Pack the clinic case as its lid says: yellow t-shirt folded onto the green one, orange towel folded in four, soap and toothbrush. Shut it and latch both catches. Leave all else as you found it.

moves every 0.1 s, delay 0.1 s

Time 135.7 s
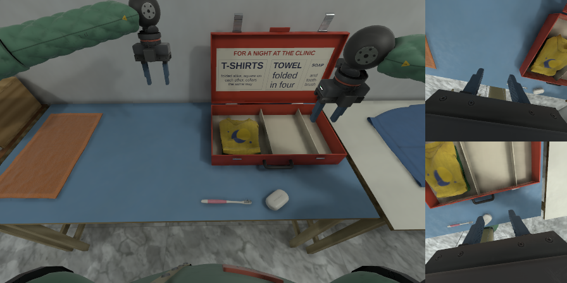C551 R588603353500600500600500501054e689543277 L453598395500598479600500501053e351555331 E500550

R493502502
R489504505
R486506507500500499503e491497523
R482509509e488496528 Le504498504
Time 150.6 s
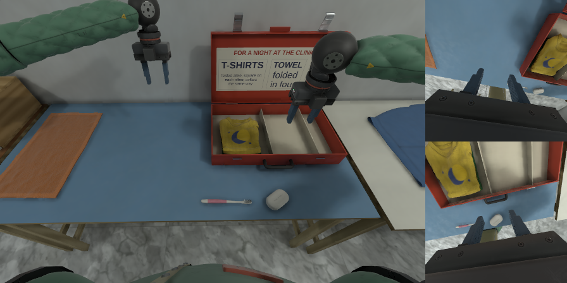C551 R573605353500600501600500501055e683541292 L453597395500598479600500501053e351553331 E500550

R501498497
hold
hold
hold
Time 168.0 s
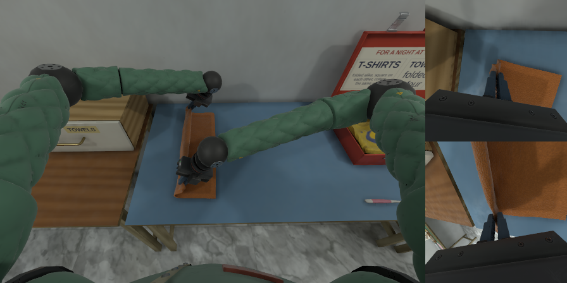C551 R477655325446584500584554500008e629583344 L476655429447581525584554501004e400574356 E500550

R518508499500500508500e532509477 L518507499501500509500
R516509498500500507500e529507479 L516508499500500507500
R514509498500500507500e524505481 L514509499500500506500
R513511498500500506500 L512510499500500506500
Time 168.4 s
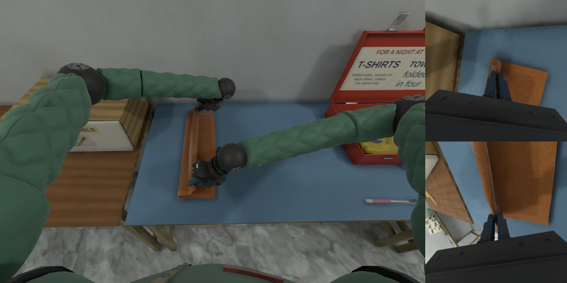C551 R484659325437578500578563500008e639586336 L483658429438575525577563501004e410576359 E500550

R511511499500500505500 L511510499500501506500
R508510499500500504500 L508509500500500504500
R505508499500500503500 L505508499500500503500
R503507499 L503507499
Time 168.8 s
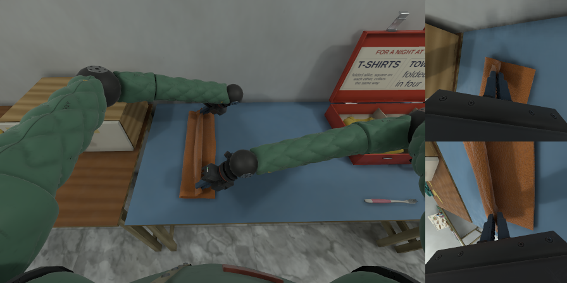C551 R489664325430572499572570500007e647590328 L488664429432569525572570501004e420580360 E500550

R501505498 L502504499
R500503498500500500500 L500503499500500501500
R500502499 L500502499
R500501499
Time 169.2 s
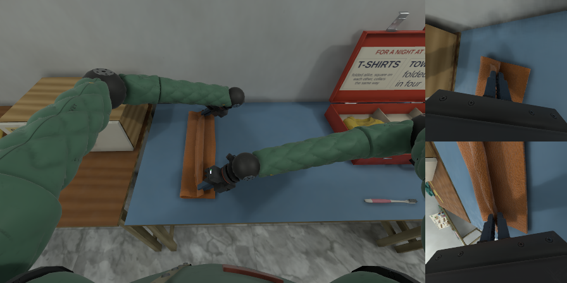C551 R490666325430571500571570500007e648591327 L489666429431568525571571500004e422581360 E500550

hold
R499500498500500500500
hold
hold
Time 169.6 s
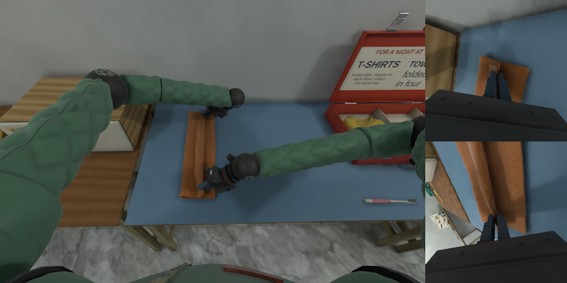C551 R490667325430571499571570500007e649592326 L489667429431568525570571500004e423581360 E500550

hold
L499499499
R498499499 L498499499
R497499498 L497499499
R497499498
hold
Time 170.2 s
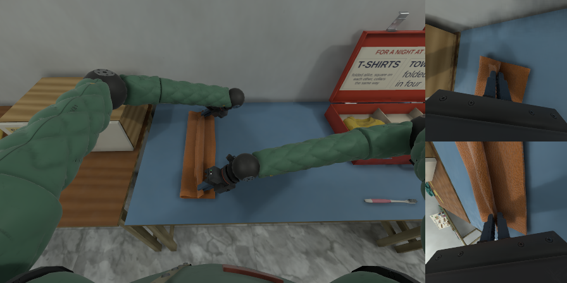C551 R489667325430571499571570500007e648592327 L489667429431568525570571500004e422581360 E500550

L499499499
hold
R499499499500500500506 L498498499500500500510
R497498499e497493506 L497496499
R497497498500500500507 L496495499501500500514
R497497498 L496496499
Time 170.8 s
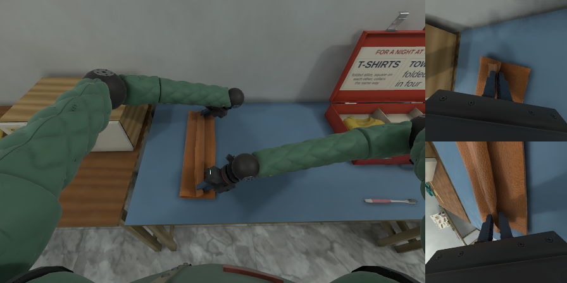C551 R489667325429571499571571500018e647592327 L488666429431568525570571500018e421580360 E500550

R497497499500500500504 L497497499500500500504
R497497499 L498497499
L498497499
hold
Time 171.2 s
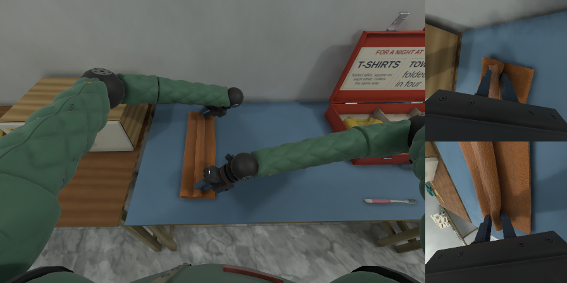C551 R488666325429571499571571500022e647592328 L487666429431568526570571501022e420580360 E500550

R502499498 L502498498
R507498499 L508499498
R512498499 L513498499
R514499498 L514498499
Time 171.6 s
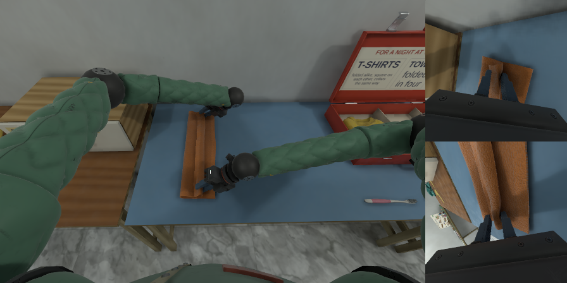C551 R491666325429571500571571500022e650590326 L490665429431568526570571500022e424580361 E500550

R513499498e510486497 L513498499
R512498499e508484499 L513498499
R513498500 L513497499
R514498499 L513497499
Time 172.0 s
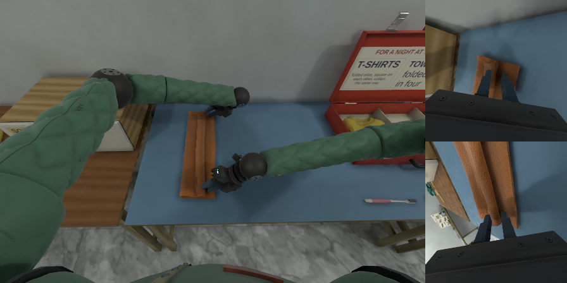C551 R497665325429571500571571500022e655586323 L495665429431568525570571501022e428581361 E500550

R513497498 L514496499
R513497498 L513496499
R513496499e508483497 L513496499
R513496499e507481498 L513496499
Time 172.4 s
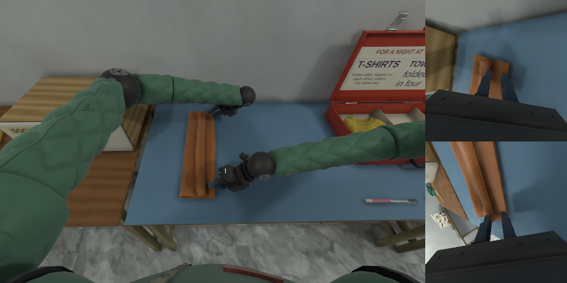C551 R503664325429571499571571500022e660581319 L502664429431568525570571501022e434581362 E500550

R510497499 L511495499
R505496499501499499500 L507495498500500499500
R503496499502499498506 L503494498500500498504
R503494500502499497500 L502493498500500498500
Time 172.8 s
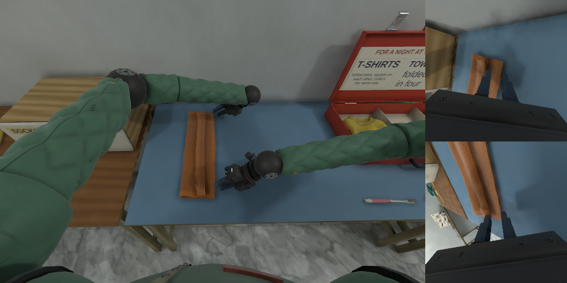C551 R507663326429571500571571500022e661579318 L506663429431568525571571500022e436581362 E500550

R503492500502498497513 L504491497500500498509e508497501
R505490501503498497500 L506488495500499497500e508491502
R506488502504497496509 L506486494500499496516e503492501
R506486503504496495500 L505485494499500495500e501496501
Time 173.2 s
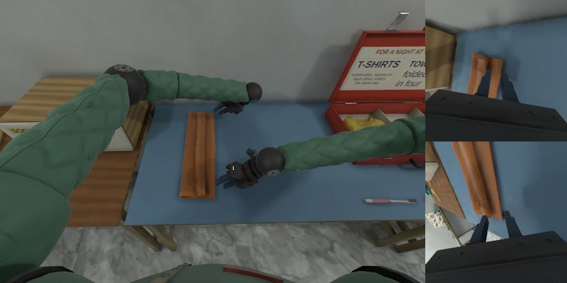C551 R510660326433574501574567505044e663573318 L508659428434571525574568501038e436577362 E500550

R506486505504496495507 L504483494499500495506e499493501
R505486506504495495500 L503482494500499494500e501486503
R505486505504495494506 L503482493499499494504e498482502
R504486505504495494500 L502482493499499494500e496488501
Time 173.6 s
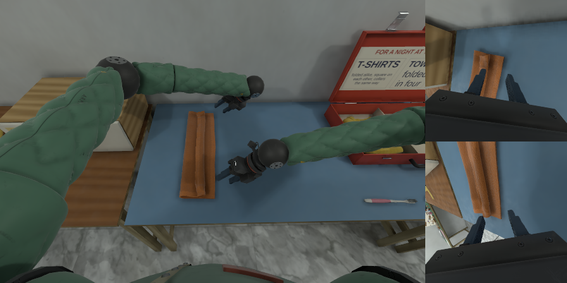C551 R512655329438578501578561514051e663566319 L510653426439576524578562501044e433572363 E500550

R503488506504494494503 L502482492499499494500
R502489507503493495500 L501481492499500495500
R501490507502493495500 L499481492499500495500
R500490507502493494500 L499481492500499494500
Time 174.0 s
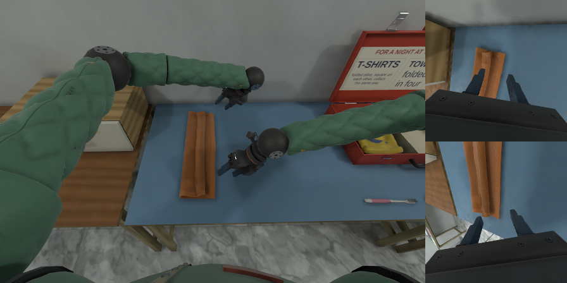C551 R515649333445583500581553525060e660555324 L511645423447581523584555500048e426565363 E500550

R499490507502493493500e486475515 L497481492499499494500
R499491508501493494500 L494481492499500494500
R497491509501492494500 L492480492499500494500
R497491510502491494500 L489481492499499494500
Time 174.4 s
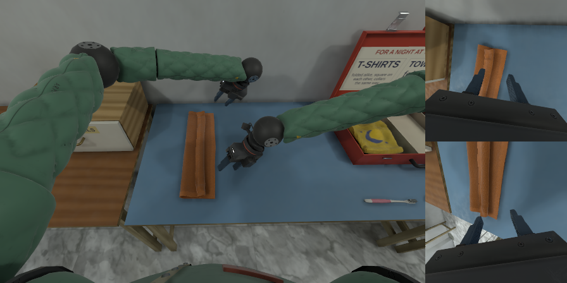C551 R515646337453588496582545535060e654545329 L510637420454586522588547500048e418563362 E500550

R496491511503490494500 L487480491499499493500
R495492511503490494500 L483481491499500493500
R494491511502489494500 L481481491499500494500
R493491513502488494500e479485515 L478481491499499494500
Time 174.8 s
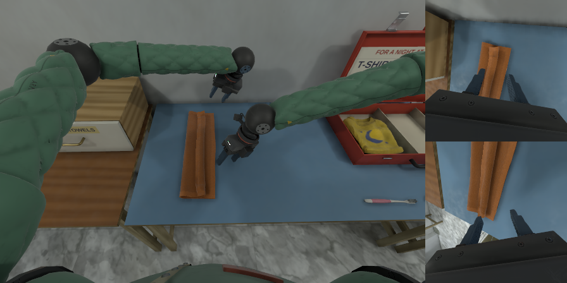C551 R513642342462592493579537549060e647538335 L504629416463591520593538500048e406560360 E500550

R493492514503488494500e478486515 L476480491499499494500
R492493514503488494500e477490515 L474480490499500494500
R491492515504487494500e476491515 L471479490499500493500
R490493515504487494500e476493515 L469480490499500493500
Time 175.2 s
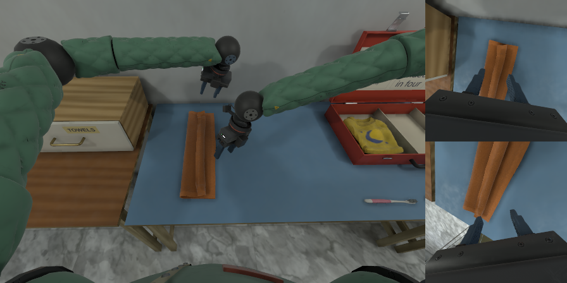C551 R511639348471595491571528564060e638531340 L494621412471594519596529500048e390558355 E500550

R489493516503486494500e475494515 L466479490499500493500
R488493517503486494500e473494515 L466480490499500493500
R487494518504485494500e473494515 L463480490498499494500
R487495518505484495500e470497515 L462479490498499494500
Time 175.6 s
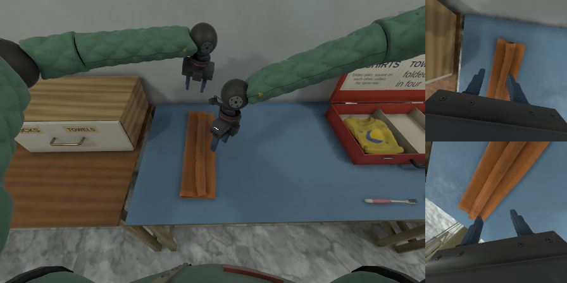C551 R506636356482598491558518580060e627526346 L480612409482597518598519500048e372555346 E500550

R486495518505484495500 L460479490499500493500
R486495519504484494500 L460480490499500493500
R486496518504485494500 L462482490499500494500
R487497516504486495500 L466483491499500495500
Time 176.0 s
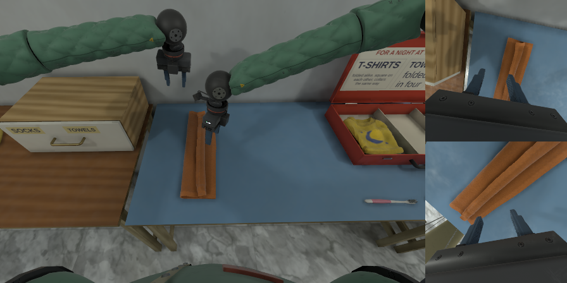C551 R500635365492600494537509592060e615524352 L462604405492598516600508500048e355555333 E500550

R490497515504488497500 L470485492499499495500
R493498512504490497500 L477487493499499496500
R495498509503492498500 L483489495499500497500
R495498506502494498500 L487492496
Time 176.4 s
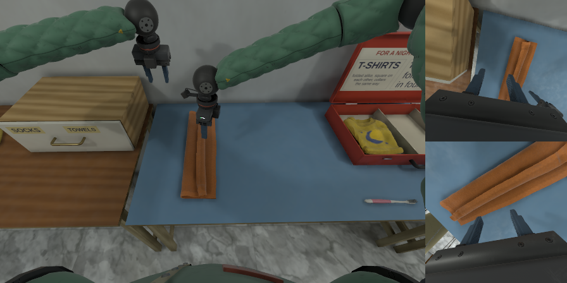C551 R496635371499600499521502598060e608522354 L450598402499599515600501501048e345554324 E500550

R498498503501497499500 L492496497500500499500
R500499501 L497497498
hold
hold
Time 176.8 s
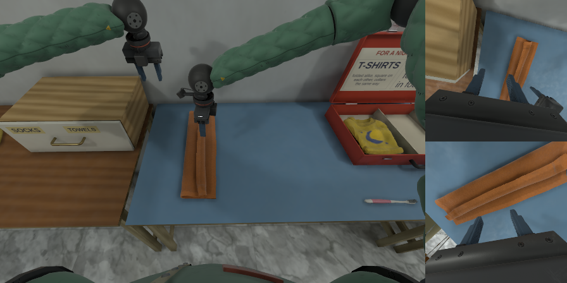C551 R495635373500600500517500599060e607522355 L447597401500599514600500501048e343554321 E500550

hold
hold
hold
R502498499 L503498499e506498506
L504497499
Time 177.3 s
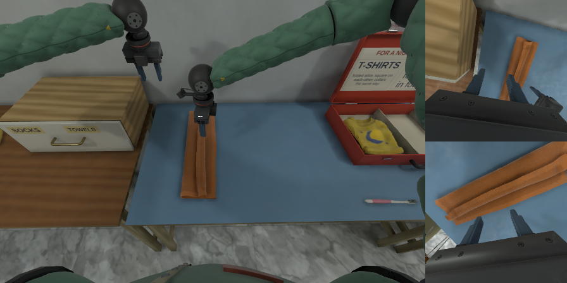C551 R495635373500600500517500599060e607522355 L447597401500599514600500501048e343553322 E500550

hold
hold
hold
R500499497501499500503 L503500499500502500504
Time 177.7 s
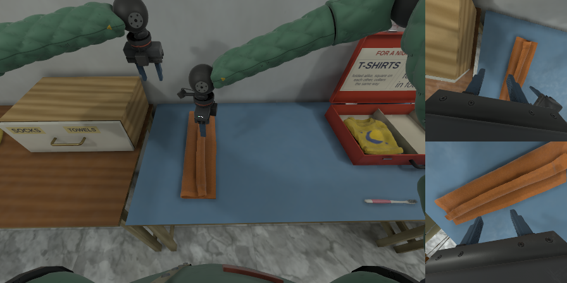C551 R495635373500600500517500599060e607522355 L447597401500599514600500501048e344553322 E500550

R499499495501499500507 L505502500500505500510
R498499493500499499500 L508505501500508500500
R497499492500499499507e490500503 L511507502499510499509
R495500490500499499500 L514509502499513499500
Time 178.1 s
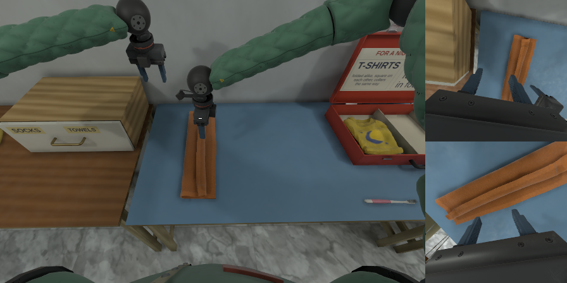C551 R494635371501600500515500599074e604521355 L450600402502599513599499490067e345555324 E500550

R494501489500498499508 L515511503500515499509
R493502487500498499500 L517513504500517499500
R493503487500498498507 L518515503499518499508
R493503487500498498500 L517517503499518499500
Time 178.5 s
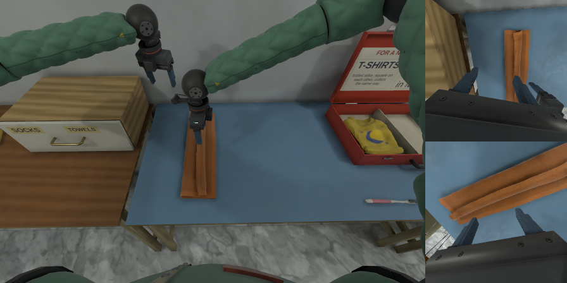C551 R491636366503600500512499599089e600520356 L457606404507599511594497465084e349558327 E500550

R494504487500498498506 L516517503500518499508
R494504487500498498500 L516516503500517499500
R494504487500498499505 L515517502500517499506e512509510
R494505489500498499500 L514517502500517500500
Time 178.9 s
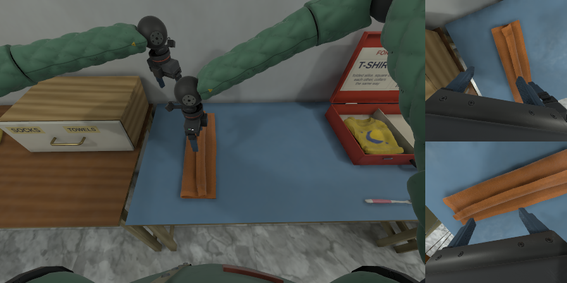C551 R488638361506600500509499600100e594521358 L463614406511599508581496442098e353562330 E500550

R495505490500498498504 L514517502500517500505
R495505490500498498500 L514518502500516500500
R495506490500498498503 L512519502500515500504
R495506490500498498500 L512519501500515500500
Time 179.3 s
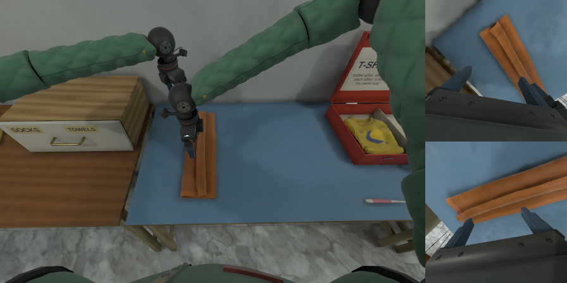C551 R485641357509600500506499600107e589522359 L469622407512599505564496424107e357565334 E500550

R495506490500498498500 L511519500500515500500
R496507491500499498500 L509519500500515500500
R496507492500499498503e485507504 L509520500500515500503
R496507492500498498500 L509519499500514500500
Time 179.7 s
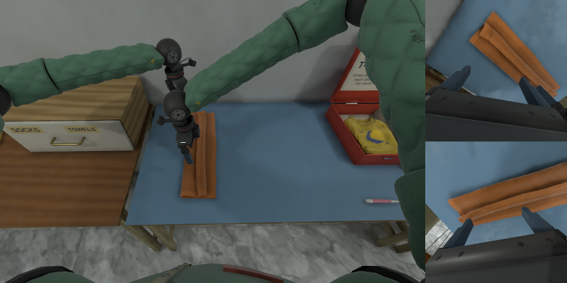C551 R482645353512599501504499600110e583524361 L473632408513599501545495411110e361570336 E500550

R497507493500498498500 L508519499500513500500
R497508493500499498500 L507520499500513499500
R497508493500499498500 L507522499501514499500
R497509494500499498500 L506522499502513498500
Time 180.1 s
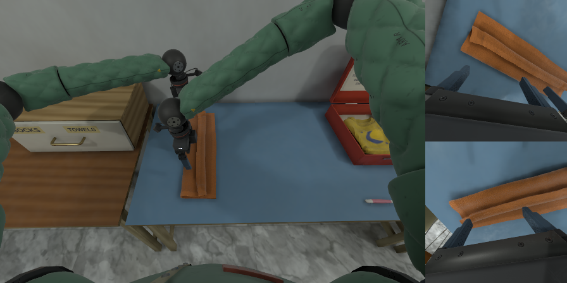C551 R481649350515599501502499600110e577526362 L476642408514599499525495403110e364575337 E500550

R497510494500499498500 L505522499502512498500
R497511494500499498500 L504522499503511497500
R498510495500499498500 L504519499503509497500
R499508496500499498500 L503516498502508498500
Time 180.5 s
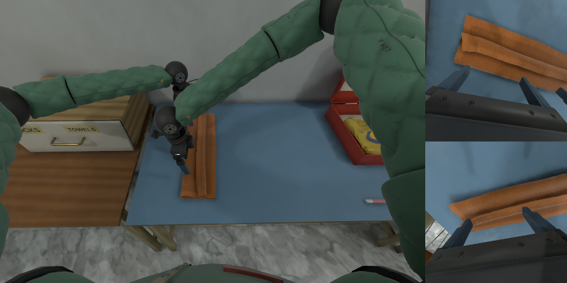C551 R479654348519598501500499600110e572529363 L478652408518598500509498400110e365580336 E500550

R500506497500499498500 L503513499502506498500
R500504498 L502509500501504498500
R500503498 L501506499500503499500
hold
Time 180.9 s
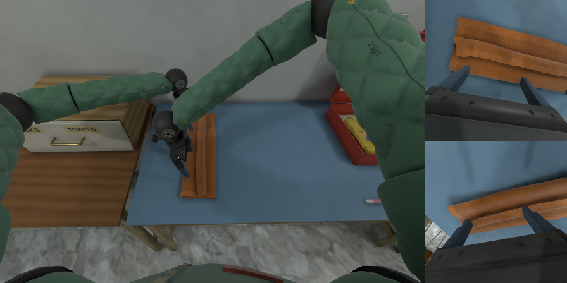C551 R479657348521598501499499600110e570531363 L478657408520598499501499400110e365583336 E500550

L501499499
L501498499501500500500
hold
hold
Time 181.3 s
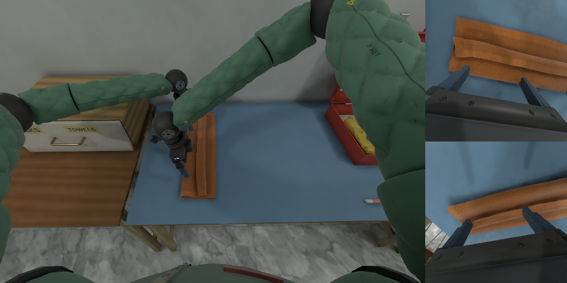C551 R479657348521598501499499600110e570531363 L478657408521598500501500400110e365583336 E500550

R501501499 L501501500
R501504499499500500500 L502503500
R500508499 L502507499e507504504
R501510499e493510501 L501509499
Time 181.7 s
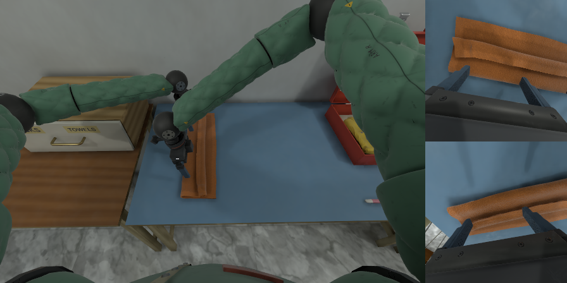C551 R479659348521598500499501600110e570533364 L478659408521598500501500400110e365584336 E500550

R501511499e495510502 L501510499
R501509499 L501510499
R501509499 L502508499
R502509499 L502508498
